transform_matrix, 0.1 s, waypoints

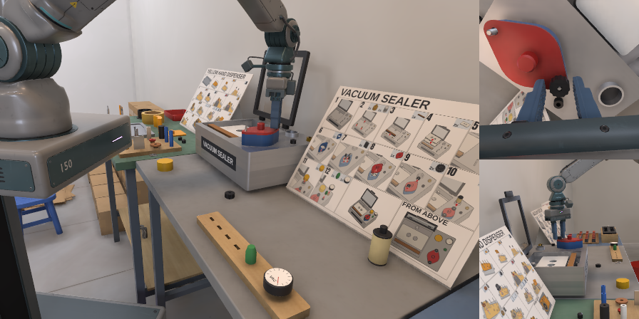R 562 258 162, 0 -1 -100, 13 99 -1, 33. Camera 560 -583 337, -10 94 -32, 99 12 3
matrix: -0.992 0.125 -0.001 0.562 0.125 0.992 -0.005 0.258 0.000 -0.006 -1.000 0.162; gripper: 0.033

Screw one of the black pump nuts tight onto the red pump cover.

matrix: -0.997 0.072 -0.001 0.562 0.072 0.997 -0.006 0.258 0.001 -0.006 -1.000 0.162; gripper: 0.005
